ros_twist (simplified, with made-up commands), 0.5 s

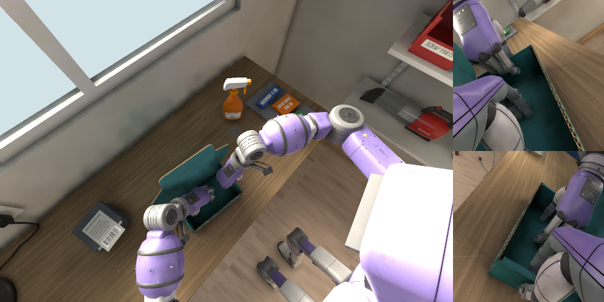R 489 40 842, -1 -19 -98, 9 98 -19, 0, tips 15 39 122, 16 57 123, 7 45 63, -10 43 56. L 496 174 817, -4 -1 -100, -11 99 -1, 58, tips 15 -11 124, 21 -81 125, 4 -88 124, -12 -85 121. Base. Camera 359 191 1577, 30 -27 -92, -64 -77 1

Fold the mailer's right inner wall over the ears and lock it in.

right_twist: {linear: {x: -0.001, y: -0.002, z: -0.013}, angular: {x: 0.35, y: -0.03, z: 0.00}}
right_gripper: {position: 0.000}
right_thumb: {thumb_x: -0.003, thumb_y: 0.001, thumb_z: 0.000}
right_index: {index_x: 0.000, index_y: -0.003, index_z: -0.001}
right_middle: {middle_x: 0.000, middle_y: 0.000, middle_z: 0.000}
right_ring: {ring_x: 0.000, ring_y: 0.000, ring_z: 0.000}
left_twist: {linear: {x: 0.000, y: 0.001, z: 0.003}, angular: {x: 0.00, y: 0.00, z: 0.00}}
left_gripper: {position: 0.056}
left_thumb: {thumb_x: 0.000, thumb_y: 0.012, thumb_z: 0.002}
left_index: {index_x: 0.000, index_y: -0.004, index_z: 0.000}
left_middle: {middle_x: 0.000, middle_y: 0.000, middle_z: 0.000}
left_ring: {ring_x: 0.000, ring_y: 0.000, ring_z: 0.000}
cmd_vel: {linear: {x: 0.000, y: 0.000}, angular: {z: 0.000}}
